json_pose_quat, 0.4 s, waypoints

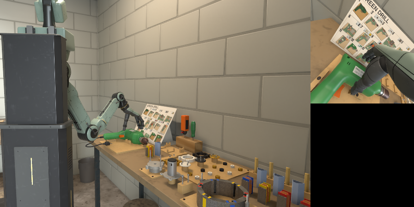R 563 -362 107, -2 0 -100, 51 -86 -1, 112, tips 19 -10 148, 27 122 150, 5 122 150, -16 122 146. Base. Camera -1029 -437 431, 99 -6 -9, -6 -100 1
{"arm": {"position": [0.563, -0.362, 0.107], "rotation": [0.002, -0.964, -0.265, 0.010], "gripper": 0.112, "thumb": [0.019, -0.010, 0.148], "index": [0.027, 0.122, 0.150], "middle": [0.005, 0.122, 0.150], "ring": [-0.016, 0.122, 0.146]}, "base": [0.000, 0.000, 0.000]}

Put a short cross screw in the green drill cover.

{"arm": {"position": [0.528, -0.386, 0.121], "rotation": [0.003, -0.964, -0.265, 0.011], "thumb": [0.019, -0.010, 0.149], "index": [0.027, 0.121, 0.150]}}
